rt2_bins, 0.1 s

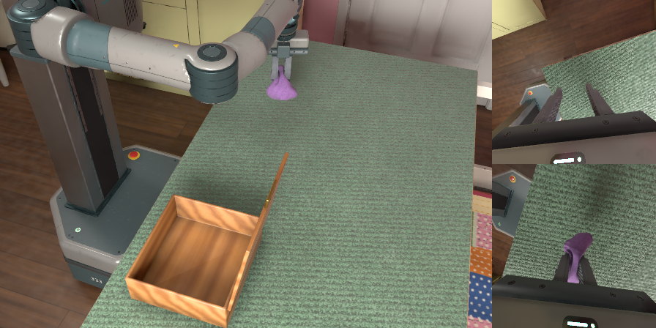R 550 83 67, 0 0 -100, 94 35 0, 17. L 473 362 142, 0 0 -100, 99 -12 0, 60. Base. Camera 868 -1028 945, -25 65 -72, 94 35 0

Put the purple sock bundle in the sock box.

0 128 112 140 128 128 137 237 128 128 128 128 128 128 135 128 128 128
